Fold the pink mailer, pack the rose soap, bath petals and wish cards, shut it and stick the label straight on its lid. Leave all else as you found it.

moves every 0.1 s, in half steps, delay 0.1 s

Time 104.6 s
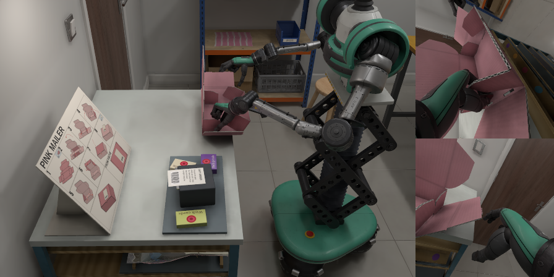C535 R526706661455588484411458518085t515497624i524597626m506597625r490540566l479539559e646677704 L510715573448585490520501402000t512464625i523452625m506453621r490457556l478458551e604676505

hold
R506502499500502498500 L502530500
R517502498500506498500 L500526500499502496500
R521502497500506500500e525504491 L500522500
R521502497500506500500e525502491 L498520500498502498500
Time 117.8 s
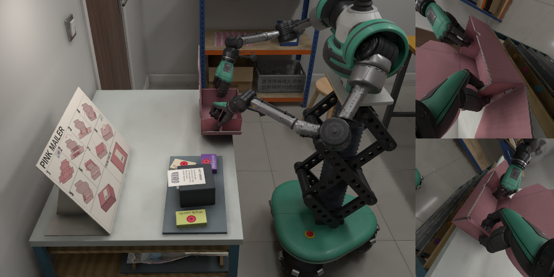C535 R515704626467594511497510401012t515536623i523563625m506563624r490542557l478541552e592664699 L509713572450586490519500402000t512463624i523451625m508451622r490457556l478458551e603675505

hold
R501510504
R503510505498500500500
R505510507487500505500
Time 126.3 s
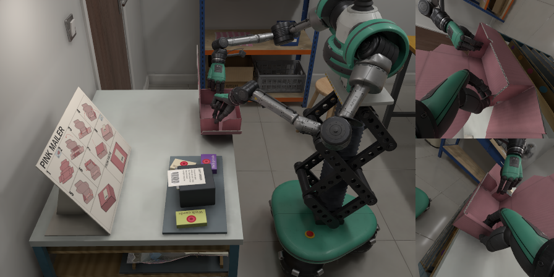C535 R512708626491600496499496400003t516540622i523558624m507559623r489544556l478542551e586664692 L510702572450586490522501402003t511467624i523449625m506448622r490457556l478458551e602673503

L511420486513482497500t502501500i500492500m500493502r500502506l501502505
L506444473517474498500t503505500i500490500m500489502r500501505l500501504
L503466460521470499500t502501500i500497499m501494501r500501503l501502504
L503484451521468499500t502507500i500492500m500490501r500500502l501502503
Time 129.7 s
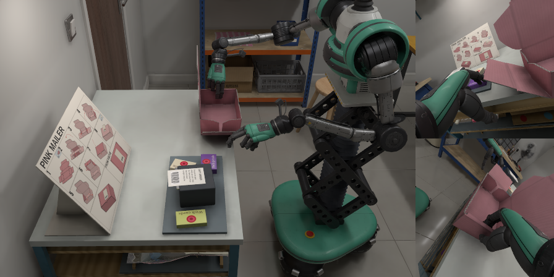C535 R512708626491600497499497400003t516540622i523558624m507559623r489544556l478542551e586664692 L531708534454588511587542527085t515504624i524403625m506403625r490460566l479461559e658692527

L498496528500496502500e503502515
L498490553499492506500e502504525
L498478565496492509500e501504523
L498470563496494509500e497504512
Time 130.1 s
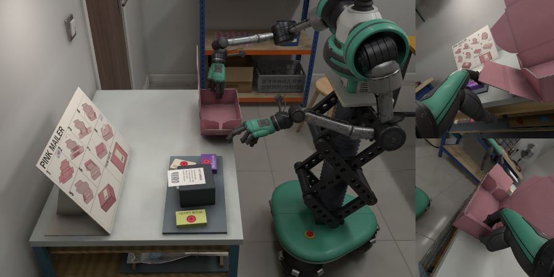C535 R512708626491600497499497400003t516540622i523558624m507559623r489544556l478542551e586664692 L531706540451587509584545530086t515504624i523402625m506403625r490460566l479461559e658692530

L496468563498492510500e493504515
L496474565498488510500e487508520
L495478567498486510500e486508527
L495484567499486512500i500501500e481508529
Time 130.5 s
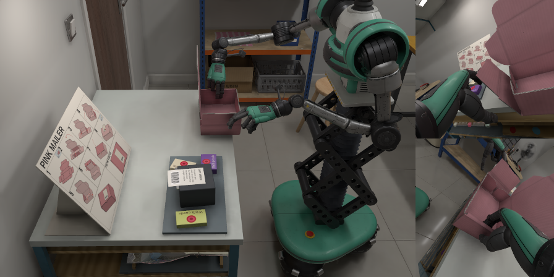C535 R512708626491599497499497400003t516540622i523558624m507559623r489544556l478542551e586664692 L531699555443582503578552535085t515504624i523403625m506403625r490460566l479461559e656694535

L492488564499488512500e481508522
L487494559501494515500i501501500e477506509
L479500540503510513500e474502470
L472506524504526511500e475496439
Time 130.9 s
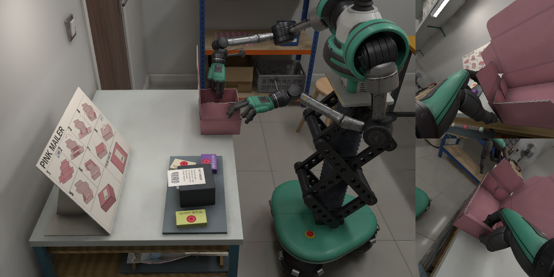C535 R512708626491600497499496400003t516540622i523558624m507559623r489544556l478542551e586664692 L530697566436577500571558540085t515504624i524404625m506403625r490460566l479461559e653695538

L472508514503534507500e475492429
L475504513499536504500e474486426
L481502512496536499500i500499500e465482418
L485502513491536494500e456474414
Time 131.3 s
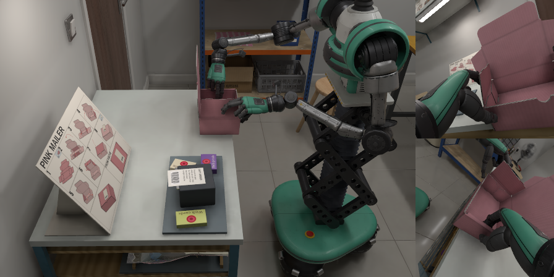C535 R512708626491600497499497400003t516540622i523558624m507559623r489544556l478542551e586663692 L525697569435574516575562523085t514504624i523404625m506403625r490460566l479461559e647693525

L489504514487532487500
L487504513480524479500
L486508515477516474500
L486508515476510472500i503500500
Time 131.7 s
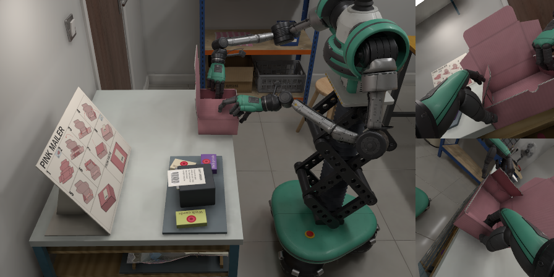C535 R512708626491599497499497400003t516540622i523558624m507559623r489543556l478542551e586663692 L524698572446582519584555501085t514504624i522403625m506403625r490460566l479461559e637688510

L487510511474504471500
L488514509474498471500i502500501
L488520506474496470500
L489522502476494470500
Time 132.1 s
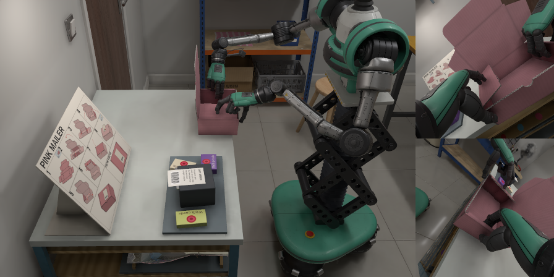C535 R512708626491599497499496400003t516540622i523558624m507559623r489544556l478542551e586663692 L522700573462593504592538492086t514504624i525402626m506403625r490460566l479461559e623687510

L492516500484496478500i500501500
Li499501499
hold
hold
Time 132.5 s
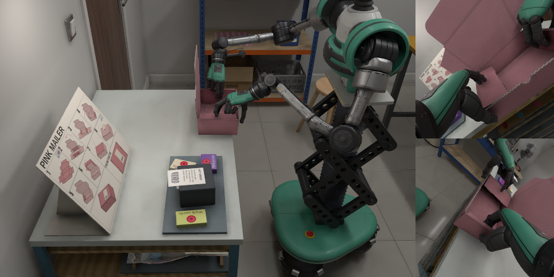C535 R512708626491599496499496400003t516540622i523558624m507559623r489544556l478542551e586663692 L522702573473596495596527490085t514504624i525404626m506402625r490460566l479461559e616687514

L497508497499510496500i499499500m500502501
L497508493497520493500
L498508491497526493500m501502501
L497508493499526494500m501503501
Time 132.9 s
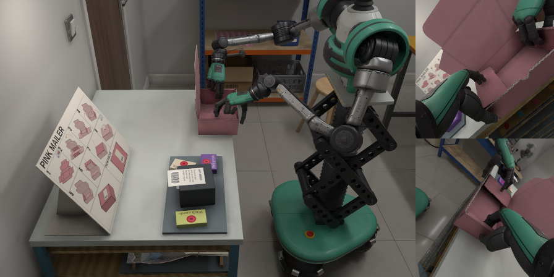C535 R512708626491599496499496400003t516540622i523558624m507559623r489544556l478542551e586663692 L522702572474596496595525481086t514504624i524403625m505402625r490460566l479461559e615685512

L497508493499526494500
L495508493497526493500t501499500i500501500
L494508492497528493500m501504501
L490508491499530494500t500498500i500502500
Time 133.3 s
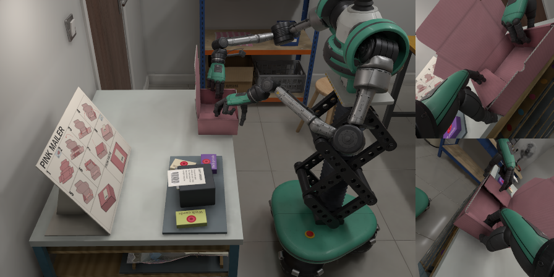C535 R512708626491599497499496400003t516540622i523558624m507559623r489544556l478542551e586663692 L522702571475597499589522461085t515503624i523404625m506402625r490460566l479461559e614680504

L486508491501530496500t500499500e488468464
L485508493501530496500t500499500m500503500
L485508493501530496500t500499500
L485506493500530498500t500497500i500503500m500503500
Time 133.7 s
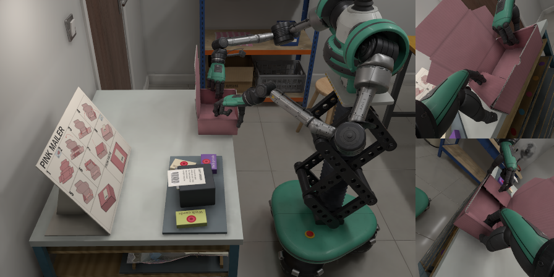C535 R512708626491599497499496400003t516540622i523558624m507559623r489544556l478542551e586664692 L520702570476597504580522445081t515501624i523405625m506405625r490460566l479461559e612675499

L483506492502530498500t500495500
L483506494502532498500t500487501i500507501m500507501r500500498l500499498
L482506496502532498500t501475499i500513500m499513499r500500497l501500497
L482506498502530498500t501472498i499515500m499515499r500500497l501500497
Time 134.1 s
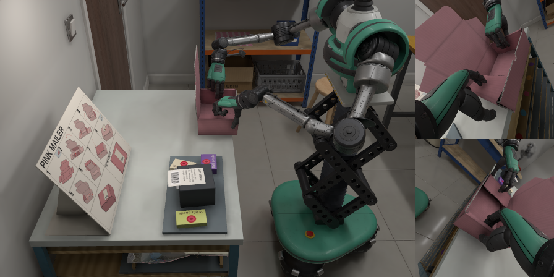C535 R512708626491599497499496400003t516540622i523558624m507559623r489544556l478542551e586664692 L518702569478597510566522428067t515492625i523411626m506408625r490460565l479461558e609670495

L480508498504530499500t502470493i499518498m500520497r500500497l501499497
L482508498504530501500t499513500i501498500m500505501r500500502l500500502
L484506500504528501500t500519501i501493500m500502501r500499503l500500502
L485506503506526499500i501494500m500503501
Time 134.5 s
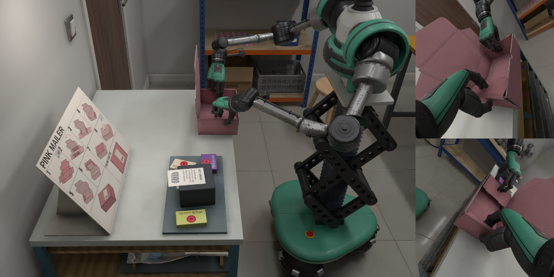C535 R512708626491599497499496400003t516540622i523558624m507559623r489544556l478542551e586664692 L515703569480596517549525416042t515478624i523422625m506420624r490460563l479461557e605668495

L485508503506526499500t500504500i500501500m500503501r500500502l500500502
L485508503506526499500t500495500m500500501
L487508505506526499500m500501500
L488508506504526501500t500492500i500502500m500503500r500500499l500500499
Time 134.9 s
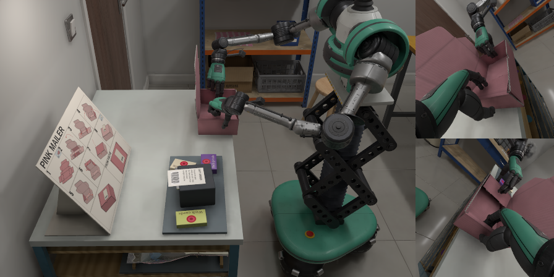C535 R512708626491599497499496400003t516540622i523558624m507559623r489544556l478542551e586664692 L513703570483595525532529410051t515487624i524420625m506420625r490460566l479461559e601668499

L493506505497526503500i500502500r500500498l500500498
L497508505488526508500m500502500r500500497
L501510506483526511500l500500498
L503510505481526512500
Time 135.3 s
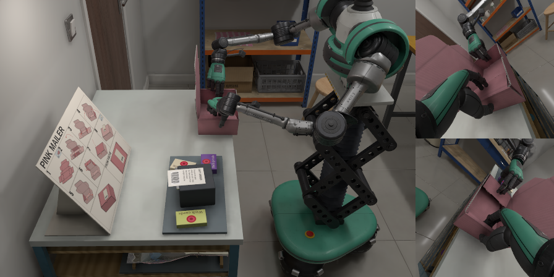C535 R512708626491599497499496400003t516540622i523558624m507559623r489544556l478542551e586663692 L512704571484596524514526405043t515480624i524422625m506422625r490460564l479461558e596668503

L501510504479518512500
L500512502475508513500
L500514502472502514500t500495499i500505499m500505499
L500514500470498516500
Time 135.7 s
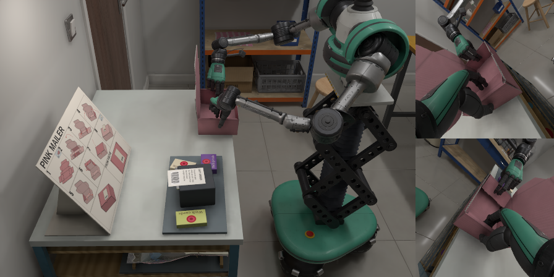C535 R512708626491599497499496400003t516540622i523558624m507559623r489544556l478542551e586663692 L513706571477597511501512401042t515480624i523422625m506423625r491460563l478461556e594666503

L498514500471498512500i500505500m500505500
L498512498472500508500t500497500i500504500
L497510497474500504500m500503500
L497508497477500501500t500497500i500503500m500503500
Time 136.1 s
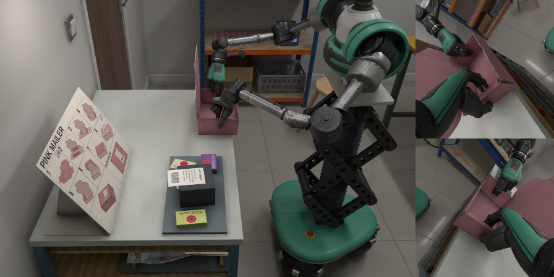C535 R512708626491599497499496400003t516540622i523558624m507559623r489544556l478542551e586664692 L513708570469595491502491400032t515475623i523427625m506429625r491460563l478461556e593665503

L495506495484500496500t500497500i500503500m500503500
L495506493i500503500m500503500
L495504493497498497500t500497500i500504500m500503500
L497502495500498500500m500503499
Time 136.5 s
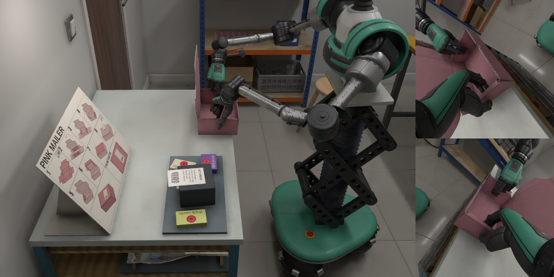C535 R512708626491599496499496400003t516540622i523558624m507559623r489544556l478542551e586664692 L513708569470594483501483402026t516472624i523429625m506431625r491460563l478461556e590664504

L497500495508500502500t500497499i500504500m500504499
L497498493515502505500i500504499
L497498493519502508500t500498500
L497498495519500508500
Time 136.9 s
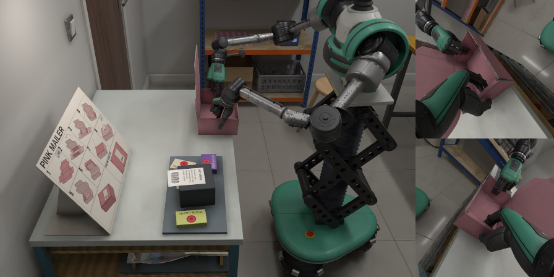C535 R512708626491599496499496400003t516540622i523558624m507559623r489544556l478542551e586664692 L513708569468594489502489401022t516469623i524431625m506433625r491460563l478461556e592664502

L497500497513500505500m500503499
L497500497t500499500i499504500m500504500
hold
Lt500498499i499505499m500504499
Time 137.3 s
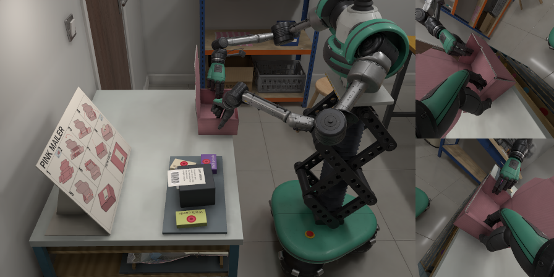C535 R512708626491599496499496400003t516540622i523558624m507559623r489544556l478542551e586664692 L513708568465594496502496400020t516468623i524432625m506433625r491460563l478461556e596665500

Lt500496499i500506499m500505498
Lt500495499i500506499m500506498r499499499l500499500
L496500499498500498500t500495499i500506499
L496500499489500495500t500494498i499507498m499506498l501499499
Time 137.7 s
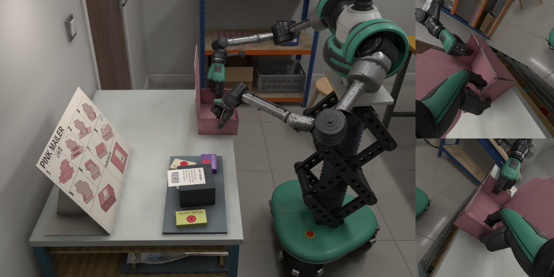C535 R512708626491599496499496400003t516540622i523558624m507559623r489544556l478542551e586664692 L513708568465594496502496400017t516466623i524433625m507435625r490459562l478460556e596665500

L496500501479498491500t500492498i499508499m499507498r500500499
L496500501483498494500t500491497i499508498
Lt501489497m500508498r500500499l500500499
Lt501487496i499508498
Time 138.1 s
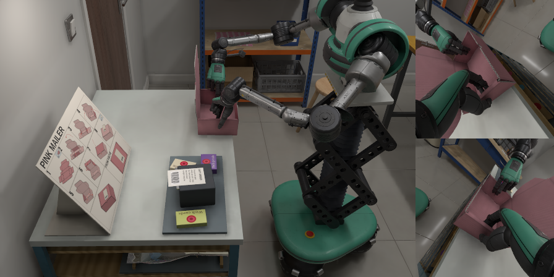C535 R512708626491599496499496400003t516541622i523559624m507559623r489544556l478542551e586664692 L512708569469594486502486401017t516467623i524435625m506436625r490459562l479460555e592664503

L497502495500500500500t501486495i499508498m500508497r500499499
L499500494510500502500t501485495i499509498
L499500494521500507500t501484494m499509496r500500499
L499498494524500510500t501483494i499510497m499510496r500500499l500500499
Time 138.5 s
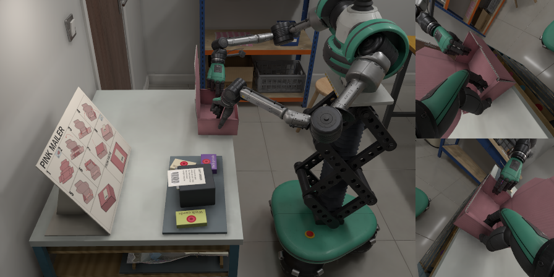C535 R512708626491599496499496400003t516541622i523559624m507559623r489544556l478542551e586664692 L513707568467594491502491400016t516466623i524434625m506436625r490458561l478460555e593664502

L499498494521500509500t501482493i498512496m499512496
L497498497513500505500
L496500499t503481493i498514496m500513495r500499499
hold
